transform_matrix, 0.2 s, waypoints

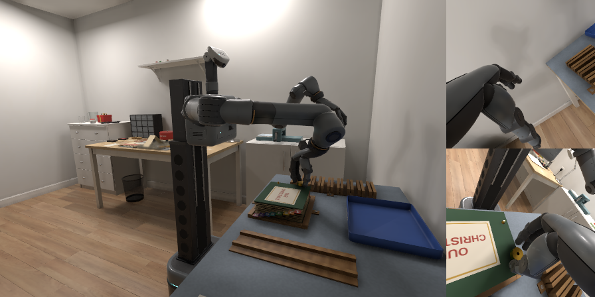R 536 -240 74, 0 1 -100, -69 72 1, 30, tips 17 23 124, 26 71 125, 6 70 125, -13 40 67. L 599 154 233, 0 0 -100, -100 0 0, 96, tips 17 13 122, 29 -106 123, 6 -107 125, -18 -107 121. Base. Camera 655 -1051 348, -46 87 -19, 89 46 -3
right matrix: -0.719 -0.695 0.000 0.536 -0.695 0.719 0.014 -0.240 -0.009 0.010 -1.000 0.074; gripper: 0.030; thumb: 0.017 0.023 0.124; index: 0.026 0.071 0.125; middle: 0.006 0.070 0.125; ring: -0.013 0.040 0.067
left matrix: 0.001 -1.000 0.000 0.599 -1.000 -0.001 0.001 0.154 -0.001 0.000 -1.000 0.233; gripper: 0.096; thumb: 0.017 0.013 0.122; index: 0.029 -0.106 0.123; middle: 0.006 -0.107 0.125; ring: -0.018 -0.107 0.121
base: 0.000 0.000 0.000

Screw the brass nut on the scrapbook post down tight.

right matrix: -0.309 -0.951 -0.005 0.537 -0.951 0.309 0.004 -0.241 -0.002 0.006 -1.000 0.074; ring: -0.013 0.040 0.066
left matrix: 0.000 -1.000 -0.001 0.598 -1.000 0.000 0.001 0.154 -0.001 0.001 -1.000 0.233
